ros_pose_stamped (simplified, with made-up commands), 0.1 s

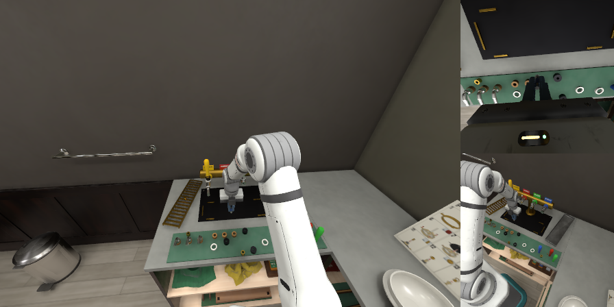R 536 226 139, 0 0 -100, 22 -98 0, 8. Base. Camera 13 162 806, 84 11 -53, 13 -99 0
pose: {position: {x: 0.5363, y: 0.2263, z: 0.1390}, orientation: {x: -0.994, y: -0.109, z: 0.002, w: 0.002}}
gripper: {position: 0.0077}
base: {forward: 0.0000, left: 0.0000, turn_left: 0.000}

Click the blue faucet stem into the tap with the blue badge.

pose: {position: {x: 0.5797, y: 0.1939, z: 0.1725}, orientation: {x: -0.994, y: -0.109, z: -0.001, w: 0.000}}
gripper: {position: 0.0000}
